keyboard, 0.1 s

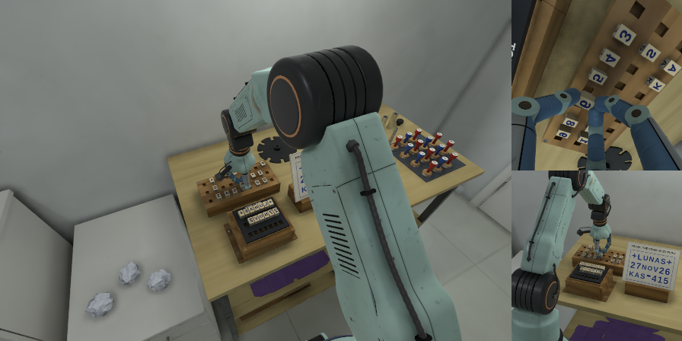R -51 610 530, -4 100 9, -41 -9 91, 12, tips 0 -30 146, 6 2 147, -6 2 147. Base. Camera 705, 0 73 69, 100 0 0

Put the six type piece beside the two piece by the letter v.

> d1 r10 s12 x3
